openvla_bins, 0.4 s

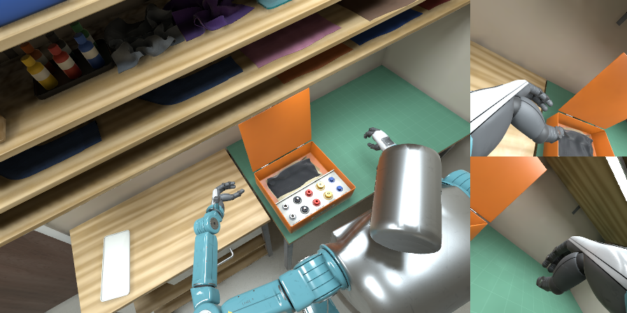R 593 -71 1171, -2 -1 100, -31 -95 -2, 21, tips 15 29 124, 21 65 126, 4 65 125. L 6 126 1048, 82 -32 47, 56 30 -77, 47, tips 15 -16 124, 21 -78 126, 4 -78 126. Base. Camera 1178, -16 -54 -83

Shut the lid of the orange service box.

128 128 128 128 128 128 58 128 128 128 128 128 128 128 128 128 128 128 128 128 128 128 125 128 128 128 128 128 128 128 128 128 122 202 94
